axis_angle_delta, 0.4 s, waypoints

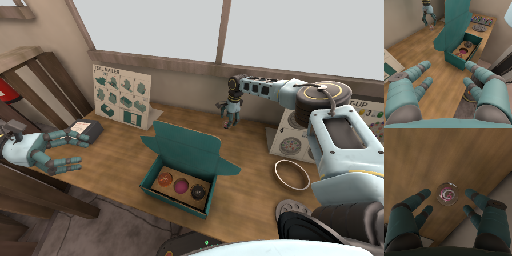R 589 -355 859, -1 0 -100, 100 0 -1, 61, tips 19 -39 131, 19 39 131, -19 39 131, -19 -39 131. L 424 248 1023, 0 -87 -50, -100 0 0, 62, tips 18 39 130, 19 -39 131, -19 -39 131, -19 39 131. Base. Camera 132 -20 1351, 66 -18 -73, -26 -97 0

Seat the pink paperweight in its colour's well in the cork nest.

right position: 0.0 0.0 -2.2; rotation: -0.28 -0.96 0.01 0.5; gripper: 6.2; thumb: 0.0 0.0 0.0; middle: 0.0 0.1 0.0; ring: 0.0 0.0 0.0
left position: 0.0 0.0 0.0; thumb: 0.0 0.0 0.0; index: 0.0 -0.1 0.0; middle: 0.0 0.0 0.0; ring: 0.0 0.1 0.0
base: 0.0 0.0 0.0
